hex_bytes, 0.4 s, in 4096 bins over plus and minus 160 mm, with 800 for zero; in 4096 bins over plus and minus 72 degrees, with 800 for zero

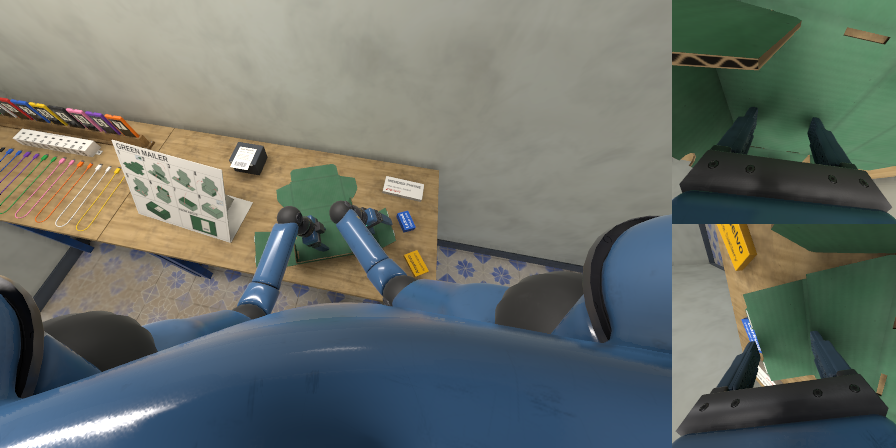R 168 835 402, 68 72 13, -71 69 -13, 71. L -49 859 360, 41 91 7, -18 0 98, 72. Base. Camera 879, 0 90 44, 100 0 0

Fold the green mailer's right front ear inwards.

9A964D5F075A71B63C3148008008008008008003BD800802801
